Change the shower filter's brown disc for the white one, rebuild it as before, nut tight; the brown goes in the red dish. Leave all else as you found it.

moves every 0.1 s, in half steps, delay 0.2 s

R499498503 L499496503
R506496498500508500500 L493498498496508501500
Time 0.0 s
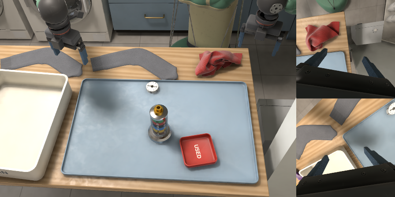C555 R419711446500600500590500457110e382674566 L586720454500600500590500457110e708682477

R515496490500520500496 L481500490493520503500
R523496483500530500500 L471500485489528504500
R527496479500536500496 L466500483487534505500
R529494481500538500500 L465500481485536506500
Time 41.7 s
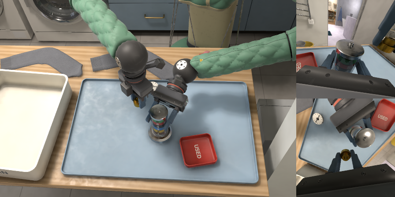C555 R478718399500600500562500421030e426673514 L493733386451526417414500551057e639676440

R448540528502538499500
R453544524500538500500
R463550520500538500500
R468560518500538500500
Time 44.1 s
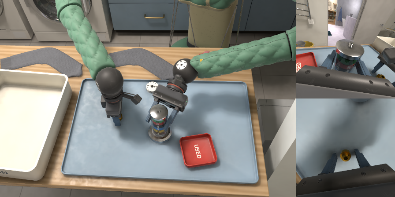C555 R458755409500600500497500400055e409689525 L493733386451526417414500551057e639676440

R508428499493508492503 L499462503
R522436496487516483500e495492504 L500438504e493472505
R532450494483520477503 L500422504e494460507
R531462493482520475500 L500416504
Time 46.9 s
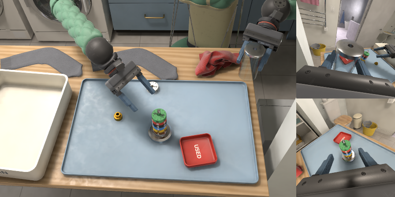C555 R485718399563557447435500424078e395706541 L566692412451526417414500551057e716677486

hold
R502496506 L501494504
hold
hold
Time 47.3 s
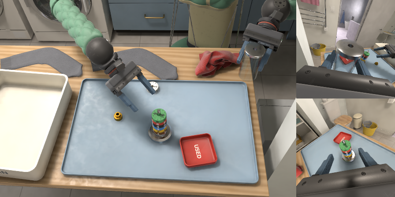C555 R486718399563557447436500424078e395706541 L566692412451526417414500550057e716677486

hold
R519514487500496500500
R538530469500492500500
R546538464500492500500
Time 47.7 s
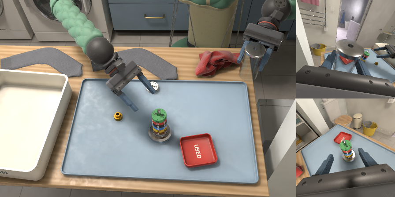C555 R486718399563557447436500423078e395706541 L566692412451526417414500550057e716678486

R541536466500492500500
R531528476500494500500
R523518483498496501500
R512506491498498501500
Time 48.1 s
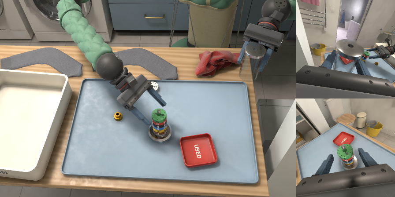C555 R495727391566557452441500419078e403711532 L566692412451526417414500551057e716678486

hold
R499496503500500500500
hold
hold
hold
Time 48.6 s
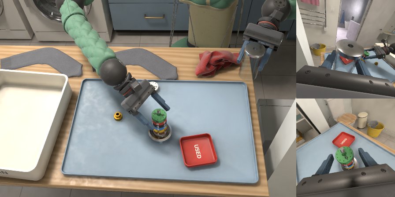C555 R498729389567557453442500418078e406713529 L566692412451526417414500551057e716677486

R497496503
R497498503
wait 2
R499496503
hold
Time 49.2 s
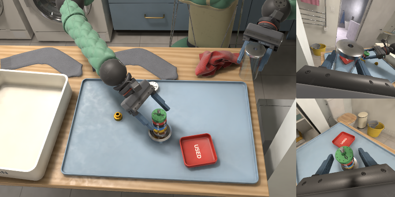C555 R498729389567557453442500418078e406713529 L566692412451526417414500551057e716678486

R499496503500500500460
R499496503500500500460
R499496503500500500460
R499496503500500500460
R499496503500500500460
R499496503500500500490
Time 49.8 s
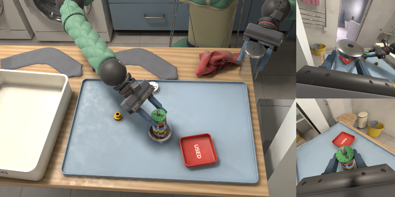C555 R498729389567558453442500418044e406713529 L566692412451526417414500551057e716678486

R499490503500500500490
R499476503498500501490
R499456503
R499436503
R497424497
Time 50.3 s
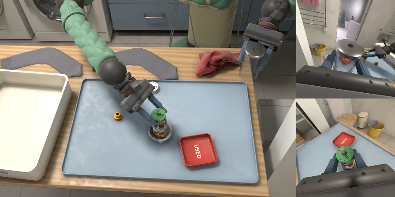C555 R498727389567558453442500418044e406712529 L566692412451526417414500551057e716677486

R496422489
R494450468499498498500
R490500440499496498500
R480548429500496500500
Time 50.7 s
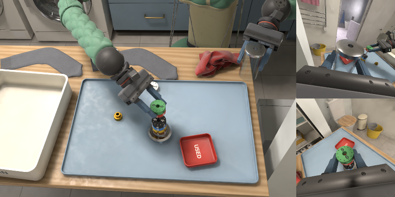C555 R497713388567558453442499418044e407705527 L566692412451526417414500550057e716678486

R469568435500496500500
R461578453500496500500
R457580471498496501500
R454588479498494501500
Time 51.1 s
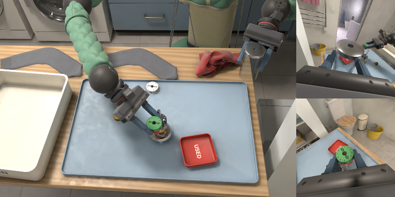C555 R493720373569558456446500416044e418709518 L566692411451526417414500550057e716677486

R457588482
R467582487500498500500
R478572493500498500500
R491554499
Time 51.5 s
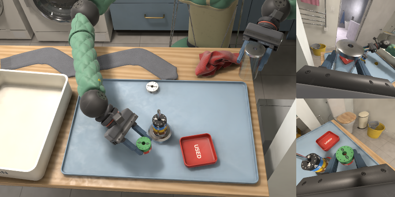C555 R484739367570557458449500414044e423719515 L566692412451526417414500550057e716677486

R496534501
R497512503
hold
R499500503
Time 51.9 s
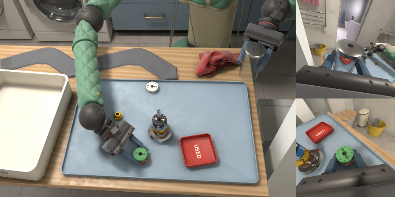C555 R481752366571557459450500414044e426725515 L566692412451526417414500550057e716678486

R499500503
hold
R499500503500500500533
hold
hold
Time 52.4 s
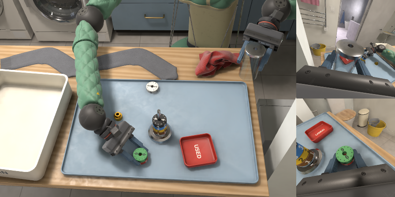C555 R481752366571557459450500414044e426725515 L566692412451526417414500551057e716677486

hold
hold
hold
R485494512
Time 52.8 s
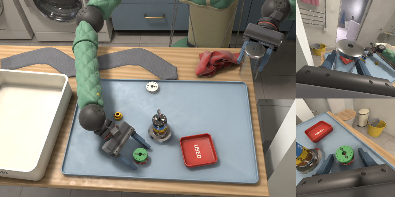C555 R481753366571557459450500414077e426726515 L566692412451526417414500551057e716677486

R460488525
R447474530
R456456525
R485440506500502500500e502466489
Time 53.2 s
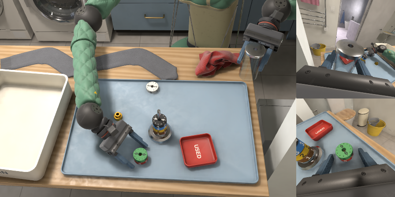C555 R477752368571557459450500414077e423726517 L566692412451526417414500551057e716677486

R524428478
R549420465
R557420464500502500500
R557420477500504500500
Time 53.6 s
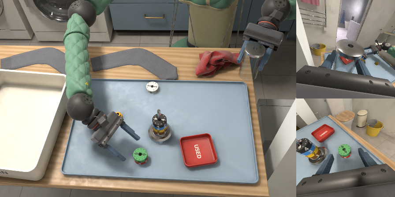C555 R474741368570557458449500414077e420719517 L566692412451526417414500550057e716678486

R561418497
R559422521500504500500
R560428540
R552442560
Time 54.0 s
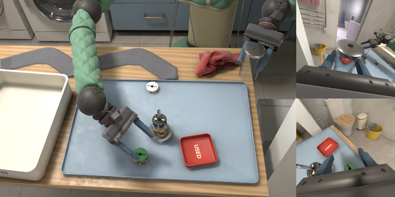C555 R487724363570558457447500415077e427709511 L566692412451526417414500551057e716678486

R539464577500502500500
R517494585499504498500
R489526585499504498500
R467552576500502500500
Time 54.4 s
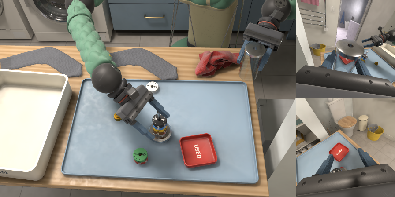C555 R498713374568558455445500416077e419704517 L566692412451526417414500551057e716678486

R457564567500502500500
R454564553
R457560544
R473538529500500500500
